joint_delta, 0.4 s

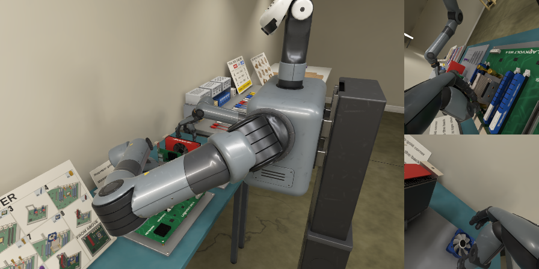R joints 7 43 -3 95 37 -62 11, 584 -441 55, 0 1 -100, 100 -5 0, 76, tips 17 0 123, 28 93 125, 6 93 124, -13 41 67. L joints 52 52 -66 108 92 -44 -63, 517 8 81, 29 -18 -94, 35 94 -7, 0, tips 23 -39 122, 25 -60 125, 6 -51 122, -14 -43 56. Torso joints 711. Base. Camera -33 741 702, 37 -83 -43, -91 -41 0

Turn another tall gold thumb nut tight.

R500500500500500500500501t500500501i500500500m500500500 L501497498497502495499512t498508500i500493499m500490500r500501502 B500500500
